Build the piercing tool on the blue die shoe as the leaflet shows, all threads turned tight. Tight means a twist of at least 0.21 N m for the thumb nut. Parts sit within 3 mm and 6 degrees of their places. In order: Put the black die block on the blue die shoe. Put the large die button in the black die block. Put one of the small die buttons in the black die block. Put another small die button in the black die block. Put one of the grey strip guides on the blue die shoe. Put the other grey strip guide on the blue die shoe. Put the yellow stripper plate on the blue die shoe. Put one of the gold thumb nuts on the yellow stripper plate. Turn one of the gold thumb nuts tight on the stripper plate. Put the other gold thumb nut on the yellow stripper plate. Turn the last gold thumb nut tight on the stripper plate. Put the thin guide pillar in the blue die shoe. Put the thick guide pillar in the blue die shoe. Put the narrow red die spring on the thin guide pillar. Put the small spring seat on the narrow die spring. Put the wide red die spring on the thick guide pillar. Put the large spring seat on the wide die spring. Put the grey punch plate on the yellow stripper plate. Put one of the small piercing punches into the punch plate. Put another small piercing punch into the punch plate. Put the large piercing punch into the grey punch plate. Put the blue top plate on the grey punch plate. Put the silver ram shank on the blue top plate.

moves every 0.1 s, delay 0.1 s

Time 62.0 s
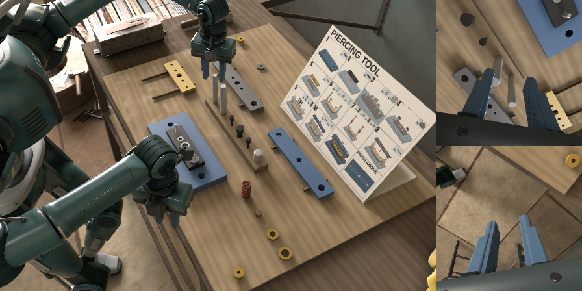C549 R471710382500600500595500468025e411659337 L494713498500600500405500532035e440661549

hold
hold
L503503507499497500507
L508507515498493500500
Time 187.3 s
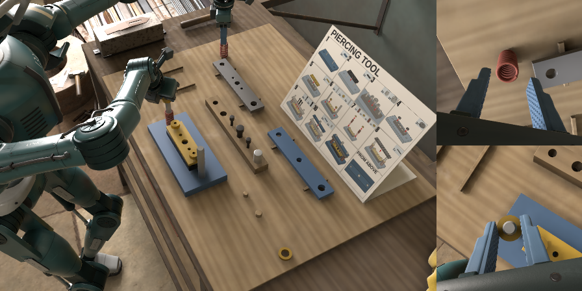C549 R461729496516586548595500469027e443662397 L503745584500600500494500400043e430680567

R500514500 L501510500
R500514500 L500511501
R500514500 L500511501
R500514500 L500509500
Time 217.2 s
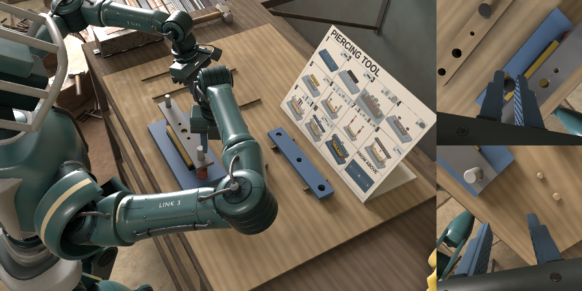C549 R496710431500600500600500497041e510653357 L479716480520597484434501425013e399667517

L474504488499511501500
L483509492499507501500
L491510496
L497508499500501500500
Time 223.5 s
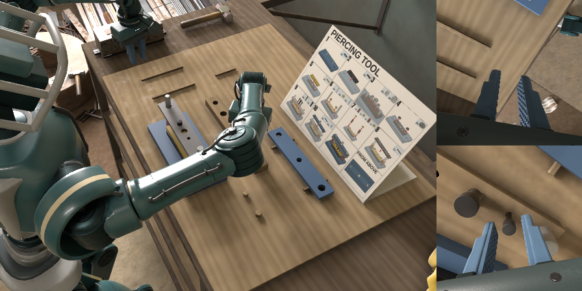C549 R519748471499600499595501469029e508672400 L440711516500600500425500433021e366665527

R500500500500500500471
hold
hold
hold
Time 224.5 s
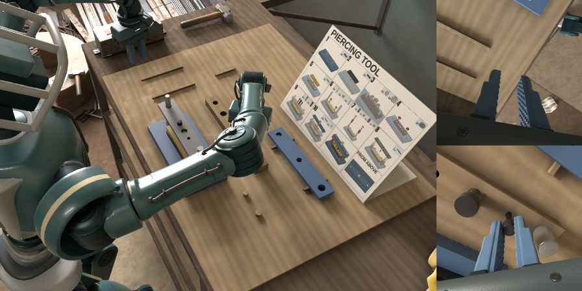C549 R519746471499600499595501469013e508671400 L440711516500600500425500433021e366665527

R498472500500499500500
R492465498500495500500
R484462497500491500500e497477493
R474464495500488500500
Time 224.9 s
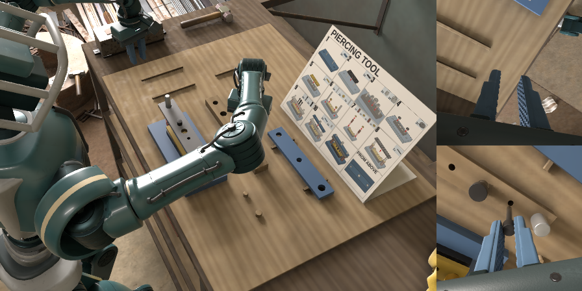C549 R516733471499600500597501474013e508663397 L440711516500600500425500433021e366665527

R464469493500485500500
R458476492500484500500
R455482491500484500500
R455486491500485501500
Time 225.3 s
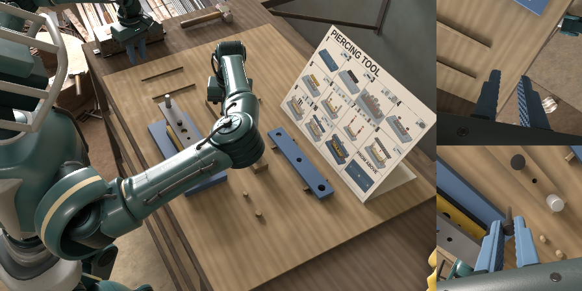C549 R500720468500600500600500497013e506655393 L440711516500600500425500433021e366665527

R457489492500486501500
R462493493500489500500
R468498494500492500500e495492504
R477504496500495501500e496495504
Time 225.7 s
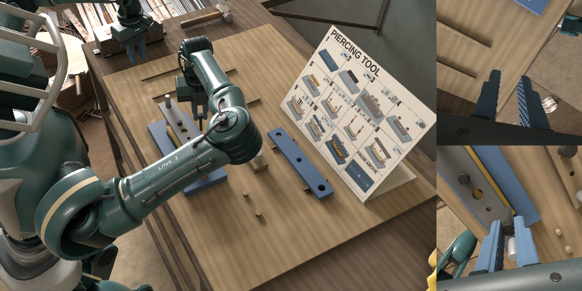C549 R481716464500600500598500517013e505651393 L440711516500600500425500433021e366665527

R486509497500497501500
R494508499500498500500
R498505500
hold
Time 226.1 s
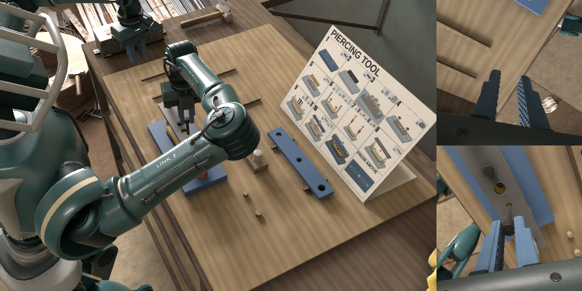C549 R477719463500600500598500521013e504652395 L440711516500600500425500433021e366665527

R500501500
hold
hold
R502502500499500500500
R502504500
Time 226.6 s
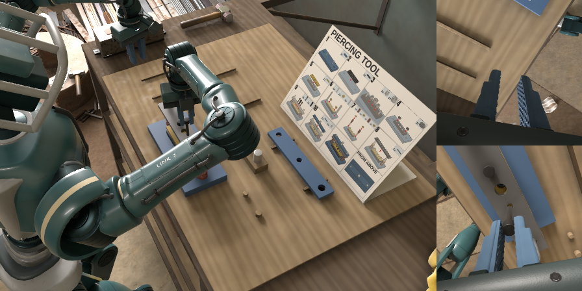C549 R477720463500600500598500521013e504652395 L440711516500600500425500433021e366665527

R501505500499500501500
R501504500
R501503500
R500502500
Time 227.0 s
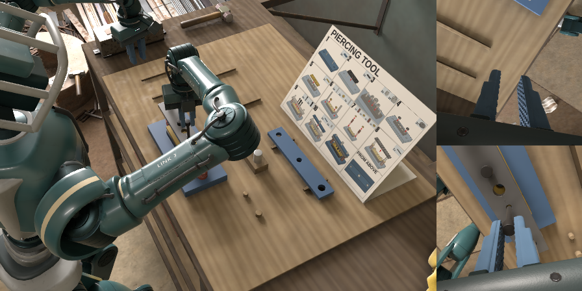C549 R477722463499600499598501521013e505653395 L440711516500600500425500433021e366665527

R500503500
R500504500
hold
R500501501
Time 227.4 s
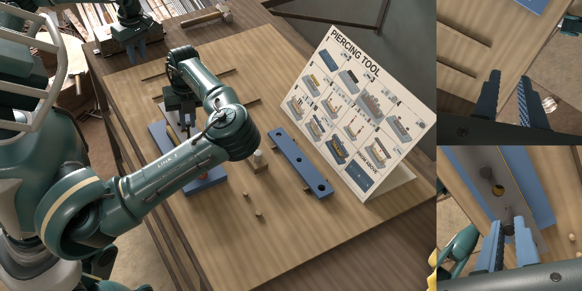C549 R477723463499600499598502520013e505654395 L440711516500600500425500433021e366665527

hold
hold
R500503500 L508502501499500499516
R500507500 L517505502498500498500
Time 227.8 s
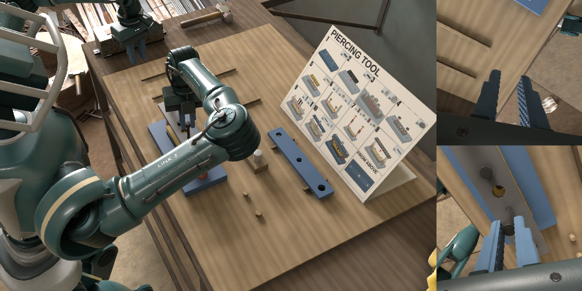C549 R477723463499600498598502520013e505654396 L440711516500600500425500433021e367665527

R501511500 L526508502497500497500
R500513500 L534509502495500496500
R500514500 L543511500492500493500
R500515500 L550514498490500490500
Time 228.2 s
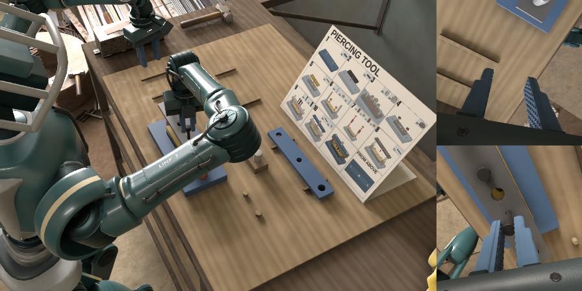C549 R477728463499600499598501520013e506656397 L453714517505600493425499433037e378668526

R500515500 L553516494488500488500
R500513500 L554516489487500487500
R500509500 L554515483486500486500
R500505500500500500510 L552515477485500485500
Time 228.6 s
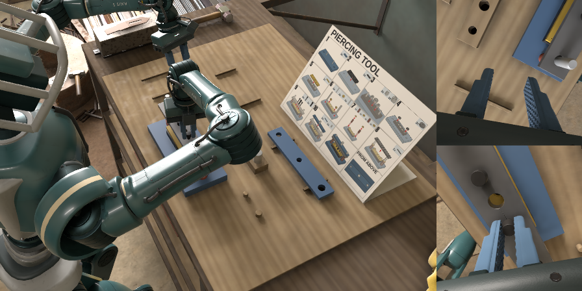C549 R477734463499600499598502520013e506659398 L477721513522594474425499433037e392677522

R500502501500500499508 L548515472485500485500e523523490
L545514468486500486500
L541514465488500488500
R500499499 L536515464489500489500
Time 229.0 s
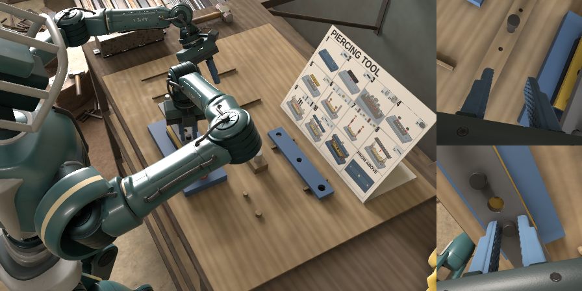C549 R477735463500600499598501520021e506659398 L497727499540580454425499434037e402688517

R500494499 L530515468491500491500
R501488500500500500540 L523515474494500493500
R508483500500499500540 L515515481496500495500
R516480500500499501540 L509515489497499497500
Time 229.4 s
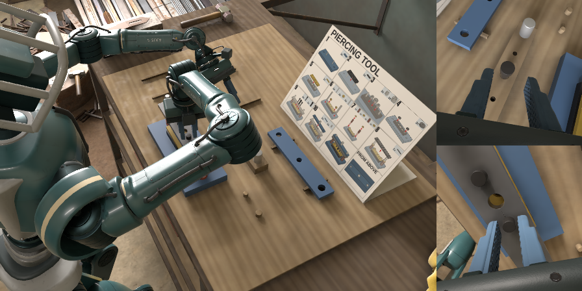C549 R478732463500600499598501521027e506657396 L509734486548568445425500434037e408696512

R530483499500498500533 L504511495
R543489498500497500500 L501507498499500500500
R551494498500496500500 L500503500
R555498498500495500500e506505488
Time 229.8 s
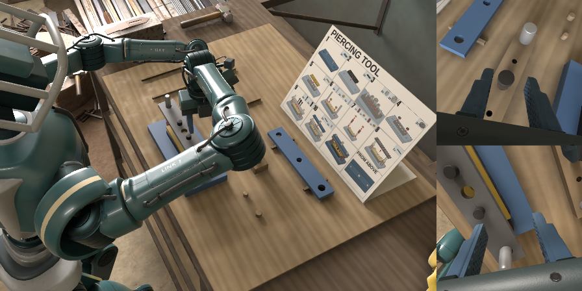C549 R493725463499600499597501524063e509658390 L511738484549566444425500434037e409699511

R557500497500495500500
R557501497500495499500
R557502498500494499500
R557503498500494499500
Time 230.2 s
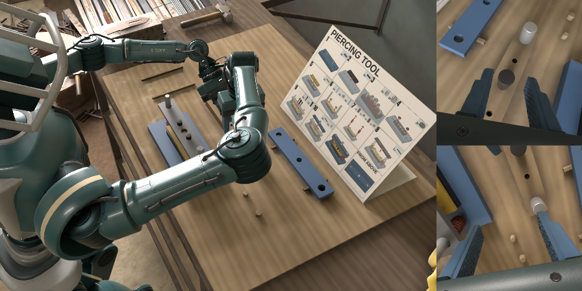C549 R518725461499600499595501532064e511662388 L511738484549566444425500434037e409698510

R556508498500495499500
R555513498500495500500
R550520499501495500500
R544527500501495499500
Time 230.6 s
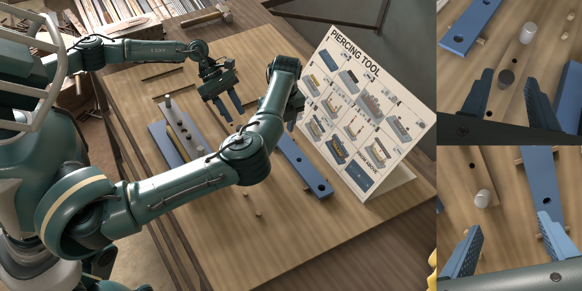C549 R543729460498600499592502540064e511670394 L511738484549566444425500434037e409698511

R532531500500496498500
R519532500500497499500
R510528501
R504522501500499499500
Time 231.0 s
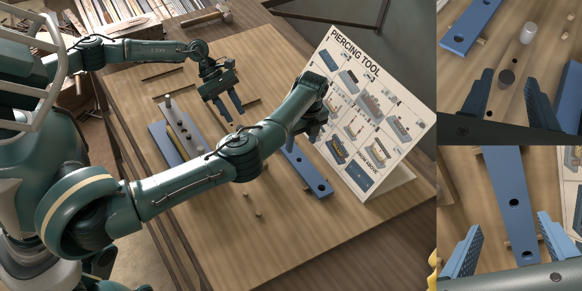C549 R555743459498600499590502545064e508681402 L511738484549566444425500434037e409698511

R502514501
R501508501
hold
hold
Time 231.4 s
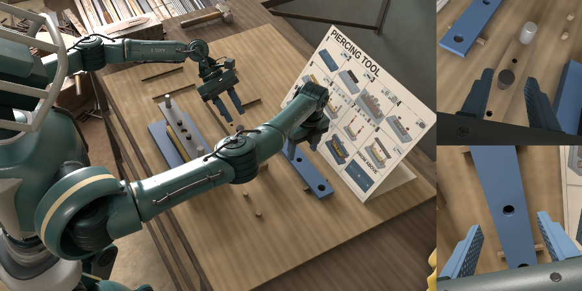C549 R556749460499600499589501545064e508683404 L511738484549566444425500434037e409698510

R500500500
hold
L501502499
L503507497
L505513495
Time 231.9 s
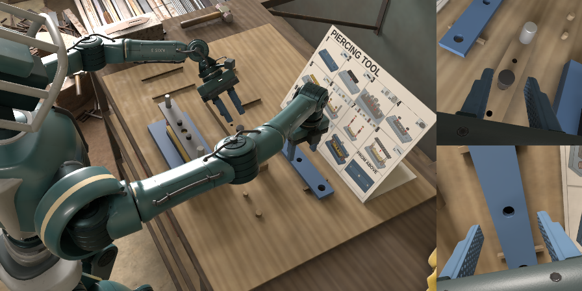C549 R556749460500600499589501545064e508683403 L511739484549566444425500434037e409699510

L506518493
L506519494
L505514496
L502507498
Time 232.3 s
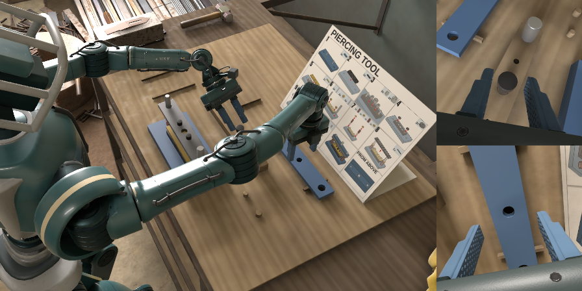C549 R556749460499600499589501545064e508683403 L514747481549566444425499434037e412703506

L501502499501500499500
hold
L500500500500500500500
L500500500500500500462
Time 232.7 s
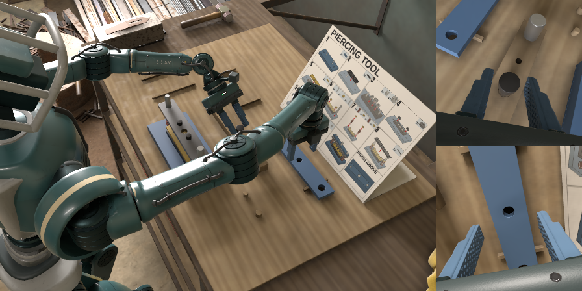C549 R556749460499600499589501545064e508683403 L514747481550566444425501434037e412703506

hold
hold
hold
hold
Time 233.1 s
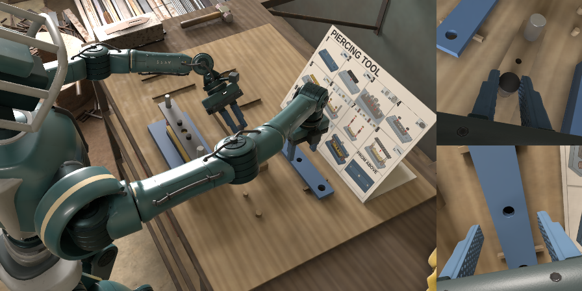C549 R556749460499600499589501545064e508683403 L514747481550566444425501434023e412703506

hold
L500499500
L500494500
L500487500
L499478500
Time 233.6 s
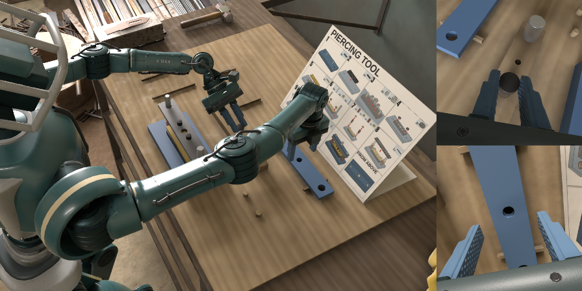C549 R556749460499600499589501545064e508683403 L514744481550566444425501434023e412702507

L498470500500499500500
L495462499499497500500
L489458497499496500500
L479460494500494500500
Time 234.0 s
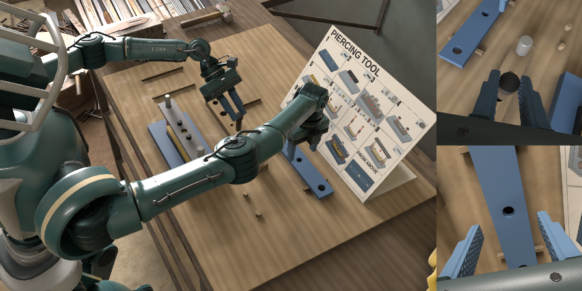C549 R556749460499600499589501545064e508683403 L510727480553566447429500430023e408694512

L469465490500493500500
L460474488500492500500
L456483487500492500500e457479522
L455489486499493500500
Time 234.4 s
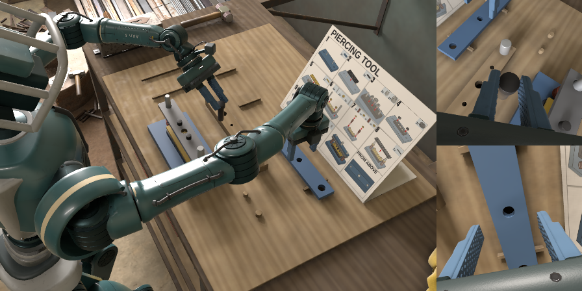C549 R556749460499600499589501545064e508683403 L492717475559566454438501421023e391684523

L457493486499494500500
L463498488500495500500
L469502491500496500500
L479507494
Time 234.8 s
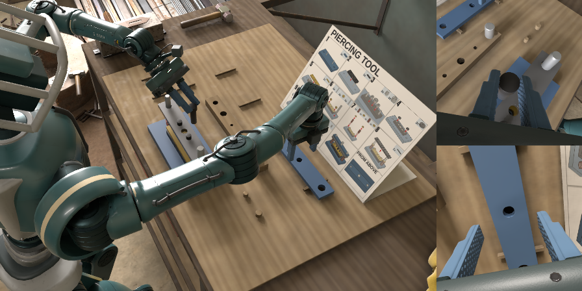C549 R556749460499600499589501545064e508683403 L476716470563566458444501417023e376680527

L487510496500499501500
L494509498500499501500
R500500500 L498505499
hold
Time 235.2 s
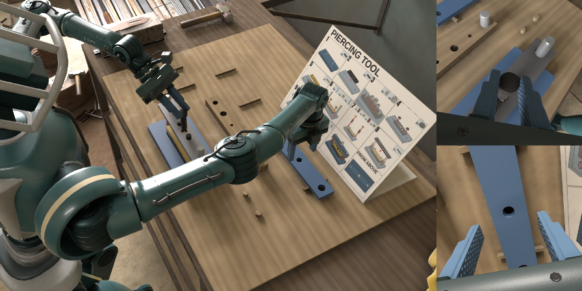C549 R556749460499600499589501545064e508683403 L474719469562566459445500417023e374681528

L500501500
hold
hold
L500501499499500499500
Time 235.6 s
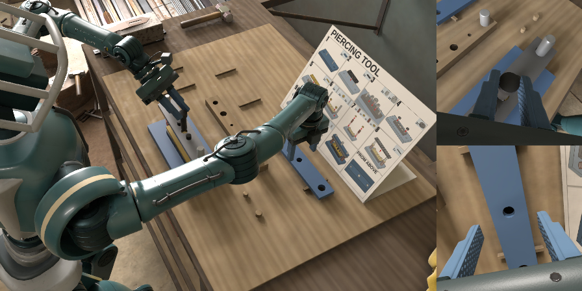C549 R556749460499600499589501545064e508683403 L474720469562566459445500417023e374681528

L500502498
L499502498
L500501499
L500501500
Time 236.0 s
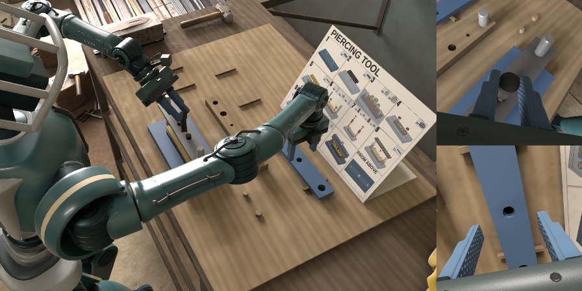C549 R556749460499600499589501545064e508683403 L474721468563565458445500417023e374682528

L500502500
L500503500
L500504500
hold
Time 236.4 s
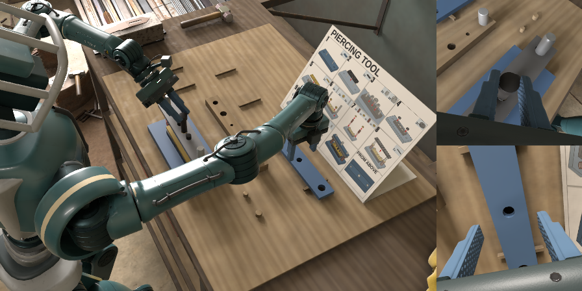C549 R556749460499600499589501545064e508683403 L474722468563565458445500417023e374682528

hold
hold
R500503500 L500503500
R499507501 L500506500
R499511502500499500500 L500510500
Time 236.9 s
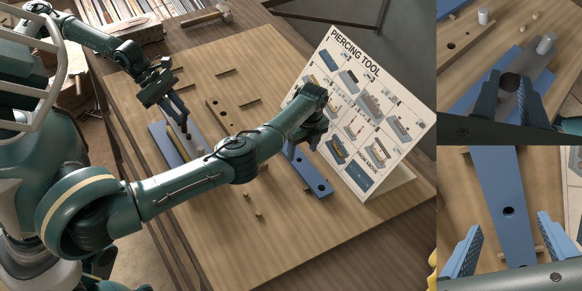C549 R556749460499600499589501545064e508684404 L474723468563565458445500417023e374683528

R499513501 L500513500
R500514500 L499514501
R500514501 L499513501e499504500
R500512501 L500513500e500504500
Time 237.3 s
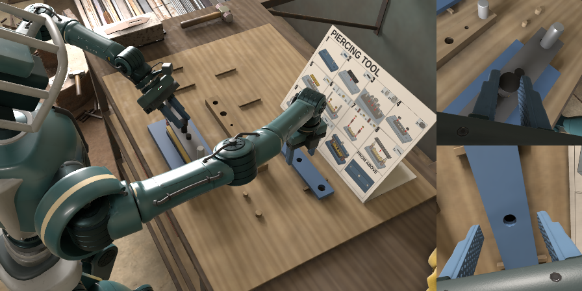C549 R556755460499600499589501546064e507687405 L474729468563565458445500417023e374686528

R500509500 L500513500e501503500
R500506500 L500509500e500504500
R500503500 L500503501e499503500
Le500499500
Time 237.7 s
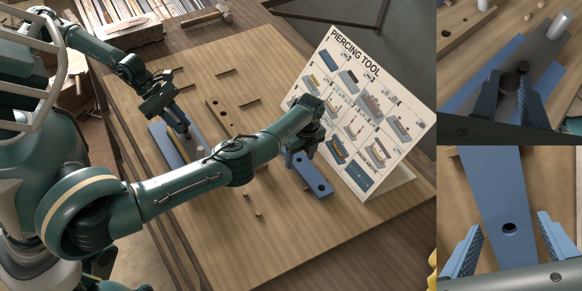C549 R555759460499600499589501546064e506689406 L474733468563565458445500417023e374687528

L500501501
hold
R500500500500500500460 L500500501500500500510
R500500500500500500460 L500500501500500499508
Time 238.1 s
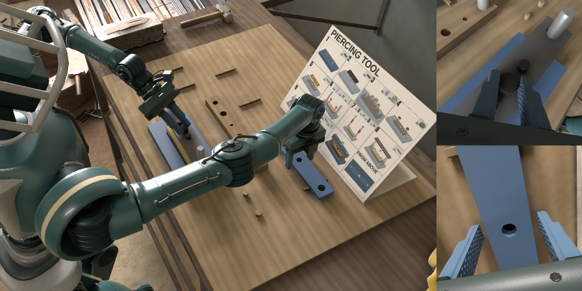C549 R555759460499600499589501546064e506690406 L474733468563565458445499417023e374687528

R500500500500500500460
R500500500500500500460
R500500500500500500490
R500500500500500500490
